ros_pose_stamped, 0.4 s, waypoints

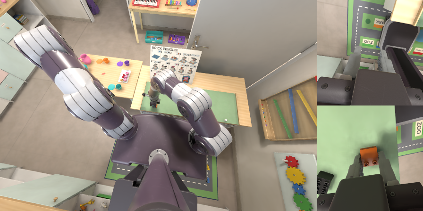R 329 101 29, -1 0 -100, -100 6 1, 33. L 232 389 208, 0 0 -100, 0 -100 0, 36. Base. Camera -3 12 898, 36 6 -93, 16 -99 0
right_pose: {position: {x: 0.3294, y: 0.1005, z: 0.0286}, orientation: {x: 0.687, y: -0.727, z: -0.002, w: 0.003}}
right_gripper: {position: 0.0333}
left_pose: {position: {x: 0.2321, y: 0.3890, z: 0.2084}, orientation: {x: 1.000, y: -0.002, z: -0.002, w: 0.002}}
left_gripper: {position: 0.0356}
base: {forward: 0.0000, left: 0.0000, turn_left: 0.000}

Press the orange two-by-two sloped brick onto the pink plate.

right_pose: {position: {x: 0.3293, y: 0.1007, z: 0.0282}, orientation: {x: 0.687, y: -0.727, z: -0.002, w: 0.004}}
right_gripper: {position: 0.0205}
left_pose: {position: {x: 0.2320, y: 0.3891, z: 0.2083}, orientation: {x: 1.000, y: -0.002, z: -0.002, w: 0.001}}
base: {forward: 0.0000, left: 0.0002, turn_left: 0.000}
